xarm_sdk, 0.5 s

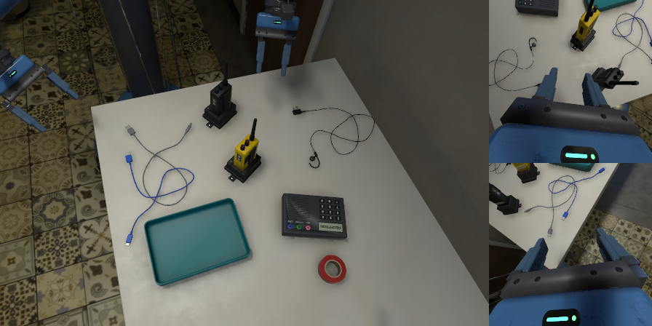R 454 -129 137, 42 58 -69, 73 -67 -12, 94. L 428 384 190, 55 -14 -82, -32 -95 -6, 49. Camera 978 164 775, -45 16 -88, 18 98 8
right.set_servo_cartesian([453.8, -129.3, 137.0, -170.3, -45.5, 40.4])
right.set_gripper_position(850)
left.set_servo_cartesian([428.2, 384.3, 189.6, -175.9, -34.5, -21.0])
left.set_gripper_position(444)

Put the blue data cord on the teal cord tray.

right.set_servo_cartesian([453.5, -129.6, 137.3, -170.2, -45.5, 40.4])
left.set_servo_cartesian([499.7, 286.7, 217.0, -177.2, -31.8, -31.5])
left.set_gripper_position(256)
